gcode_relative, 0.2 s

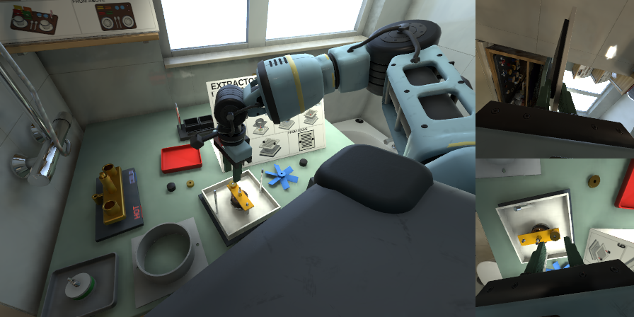R 425 -299 111, 0 0 -100, 100 -10 0, 36. L 211 388 23, 87 -50 0, 0 1 100, 16. Base. Head -39 43. Camera 93 -52 556, 57 -46 -69, -63 -78 0

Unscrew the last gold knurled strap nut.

T1 G91 G1 X0.8 Y-0.5 Z-3.0 A0.0 B0.0 C2.5 S36.3
T2 G91 G1 X0.0 Y0.0 Z0.0 A0.0 B0.0 C0.0 S0.0
